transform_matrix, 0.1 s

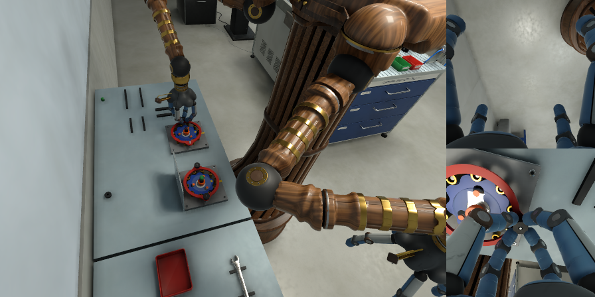R 426 -239 916, 0 0 -100, -69 -72 0, 20, tips 0 -19 179, 18 0 179, 0 21 179, -22 1 179. L 212 687 1110, 0 0 -100, 50 -87 0, 195, tips 0 110 179, 110 0 179, 0 -110 179, -110 0 179. Base. Camera 744 600 1763, -37 -53 -77, -87 48 9
right matrix: 0.723 -0.690 -0.003 0.426 -0.690 -0.723 -0.002 -0.239 -0.001 0.003 -1.000 0.916; gripper: 0.020; thumb: 0.000 -0.019 0.179; index: 0.018 0.000 0.179; middle: 0.000 0.021 0.179; ring: -0.022 0.001 0.179
left matrix: 0.868 0.497 0.001 0.212 0.497 -0.868 0.001 0.687 0.001 0.000 -1.000 1.110; gripper: 0.195; thumb: 0.000 0.110 0.179; index: 0.110 0.000 0.179; middle: 0.000 -0.110 0.179; ring: -0.110 0.000 0.179
base: 0.000 0.000 0.000

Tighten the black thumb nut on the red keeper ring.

right matrix: 0.380 -0.925 0.003 0.425 -0.925 -0.380 -0.006 -0.239 0.006 -0.001 -1.000 0.915; gripper: 0.004; thumb: 0.000 -0.002 0.169; index: -0.004 0.001 0.165; middle: -0.001 -0.003 0.165; ring: 0.002 0.000 0.165
left matrix: 0.868 0.497 0.001 0.211 0.497 -0.868 0.002 0.687 0.002 -0.001 -1.000 1.111
